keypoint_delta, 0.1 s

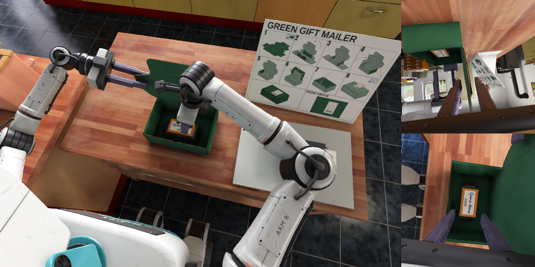R -77 645 316, -18 98 8, 28 -3 96, 65. L -223 594 447, 94 31 -14, 14 1 99, 33. Base. Camera 1614, -5 92 38, 100 5 0

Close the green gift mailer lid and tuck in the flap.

R548490487462489512466489511 L539500501500500479494500489 B500500500
